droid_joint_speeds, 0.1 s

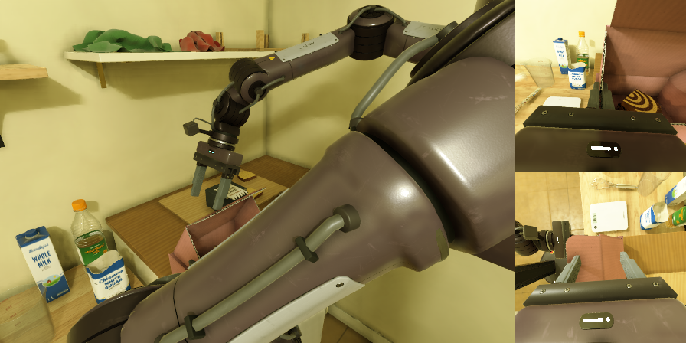R joints 104 0 -118 71 -42 27 81, 541 134 1156, 0 41 -91, 100 3 1, 74. L joints 41 42 -115 92 75 -37 52, 517 194 1012, 98 0 -20, 0 -100 -2, 2. Torso joints 942. Base. Camera 72 444 1472, 64 -65 -41, -71 -70 0

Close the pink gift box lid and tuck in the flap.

[0.08, 0.03, -0.33, 0.37, 0.48, -0.28, 0.32, 0.32, 0.02, 0.03, 0.00, 0.07, 0.01, -0.01, -0.04, 1.00, -0.015, 0.000, 0.000, 0.00]
